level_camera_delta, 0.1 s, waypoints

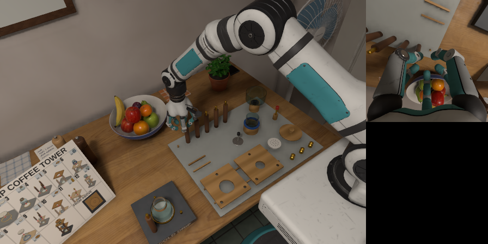R -86 774 705, 0 100 0, -100 0 8, 38, tips 0 -27 147, 26 -8 147, 16 22 147, -16 22 147, -26 -8 147. Base. Camera 949, -8 73 68, 99 10 0

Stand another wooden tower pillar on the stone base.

R512503537501500500500t500500500i500500500m500500500r500500500l500500500 B500500500
